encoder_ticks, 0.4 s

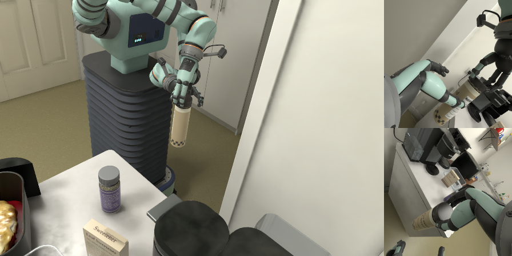R joints 132 52 -121 97 130 -104 159, 528 -224 1091, 0 1 -100, 36 -93 -1, 40, tips 11 12 104, 18 65 105, 3 64 105. L joints 41 -7 -53 97 -28 -79 172, 486 -166 1046, 66 -75 0, -75 -66 0, 74, tips 12 4 105, 18 -83 105, 3 -82 105. Torso joints 252. Camera 999 -772 1526, -49 64 -59, 73 68 12
3550,2643,668,3155,3523,869,3862,40,11,12,104,18,65,105,3,64,105,2510,1969,1442,3155,1726,1148,4004,74,12,4,105,18,-83,105,3,-82,105,252

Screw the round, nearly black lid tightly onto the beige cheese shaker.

3421,2773,734,3068,3303,982,3560,25,11,34,100,17,51,102,4,56,103,2483,2017,1412,3242,1750,1102,4009,75,13,4,105,18,-83,105,4,-83,105,252
